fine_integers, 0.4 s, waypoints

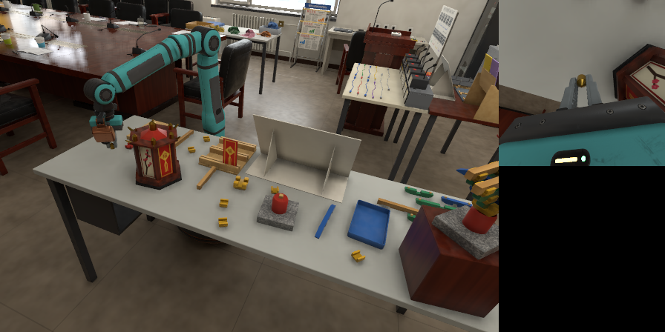R 543 -350 889, 0 0 -100, -29 96 0, 17. Camera 1557 223 1518, -83 0 -56, -5 100 7
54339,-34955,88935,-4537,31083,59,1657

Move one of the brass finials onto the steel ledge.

54303,-35041,81838,-291,31396,42,0
